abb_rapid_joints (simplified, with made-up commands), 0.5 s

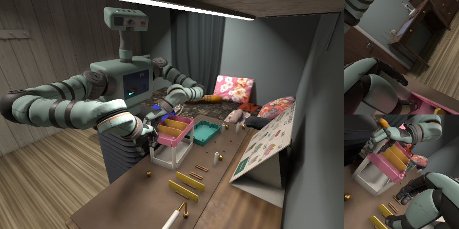R joints 64 87 -52 96 161 -89 -46, 447 -307 1035, 0 9 -100, -3 100 9, 30, tips 13 18 104, 18 61 105, 4 61 105. L joints 71 18 -57 101 109 -72 -8, 317 -156 978, -9 -21 -97, 38 89 -23, 28, tips 13 -19 105, 18 -59 106, 3 -60 106. Torso joints 249. Base. Camera 776 -617 1374, -53 73 -44, 82 58 -2
T_ROB_R: MoveAbsJ [63.5,86.7,-52.5,95.7,160.9,-89.2,-46.3], v10, fine, tool0;
T_ROB_R: g_MoveTo 30.2;
T_ROB_R: Set_thumb [12.5,18.1,104.3];
T_ROB_R: Set_index [17.5,61.0,105.1];
T_ROB_R: Set_middle [3.9,60.8,104.8];
T_ROB_L: MoveAbsJ [71.3,17.7,-57.4,100.7,109.3,-71.6,-8.1], v10, fine, tool0;
T_ROB_L: g_MoveTo 27.8;
T_ROB_L: Set_thumb [12.9,-19.1,104.8];
T_ROB_L: Set_index [17.6,-59.4,105.8];
T_ROB_L: Set_middle [3.1,-59.5,105.7];
Set_torso [248.9];
Set_base [0.0,0.0,0.0];

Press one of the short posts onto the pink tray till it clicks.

T_ROB_R: MoveAbsJ [63.7,86.6,-52.5,95.4,161.1,-89.5,-46.3], v10, fine, tool0;
T_ROB_R: g_MoveTo 30.5;
T_ROB_R: Set_thumb [12.6,18.0,104.3];
T_ROB_R: Set_index [17.5,61.0,105.2];
T_ROB_R: Set_middle [4.0,61.1,104.6];
T_ROB_L: MoveAbsJ [71.3,17.4,-57.9,100.0,109.1,-71.8,-8.4], v10, fine, tool0;
T_ROB_L: g_MoveTo 28.1;
T_ROB_L: Set_thumb [13.1,-18.7,104.8];
T_ROB_L: Set_index [17.6,-59.5,104.9];
T_ROB_L: Set_middle [3.1,-61.0,105.7];
Set_torso [248.0];
Set_base [-0.1,-0.2,0.0];
